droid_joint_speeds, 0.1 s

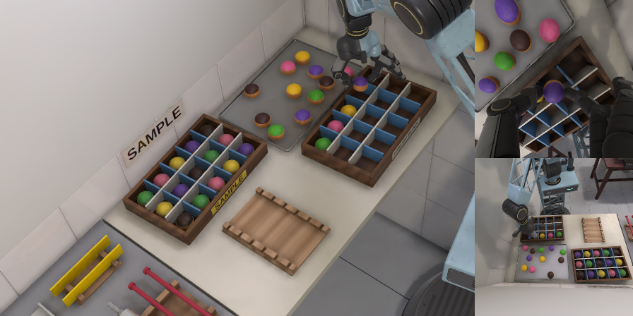R joints -12 29 -45 114 23 49 96, 575 -251 99, -4 -3 -100, -79 -61 5, 38, tips 0 -32 176, 30 111 167, 0 29 178, -30 110 168. Torso joints 438. Base. Camera 39 1065 1508, 39 -51 -77, -87 -48 -13

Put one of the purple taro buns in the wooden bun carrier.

[0.00, 0.01, 0.01, 0.02, 0.01, -0.02, -0.01, 0.85, 0.000, 0.000, 0.000, 0.000, 0.000, 0.000, 0.000, 0.000, 0.000, 0.000, 0.000, 0.000, 0.000, 0.000, 0.000, 0.00]
